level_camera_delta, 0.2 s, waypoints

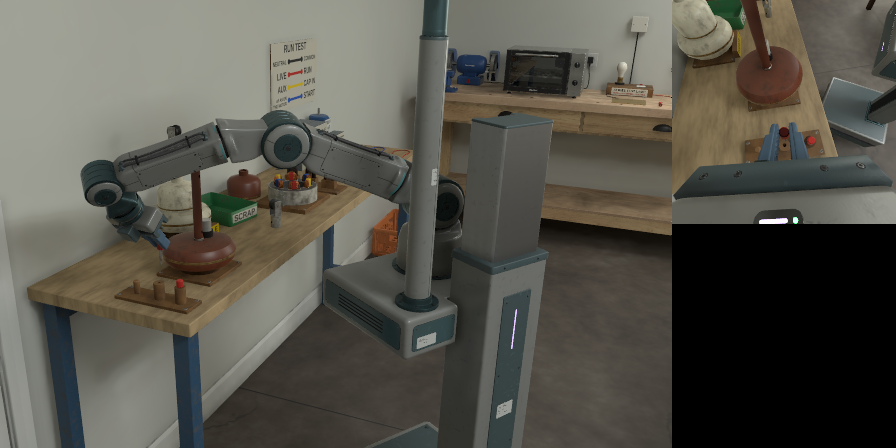R -367 527 1364, 29 75 60, 90 1 -44, 14. Base. Camera 667, 1 33 94, 100 -2 0

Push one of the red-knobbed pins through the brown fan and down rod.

R514491511487514507487 B500500500
